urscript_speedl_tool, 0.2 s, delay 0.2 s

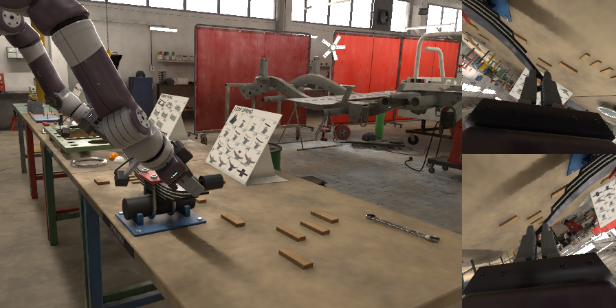R -74 242 825, 47 65 60, -48 -38 79, 14. L -387 238 1336, 74 66 14, -49 39 78, 14. Base. Camera 425, 0 20 98, 100 -2 0

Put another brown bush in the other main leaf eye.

speedl(in_tool([0.032, 0.003, -0.035, 0.00, 0.00, 0.00]), a=5) # right
rq_move(217) # right
speedl(in_tool([0.031, 0.001, -0.031, 0.00, 0.00, 0.00]), a=5) # left
rq_move(217) # left
set_base([0.000, 0.000, 0.00])
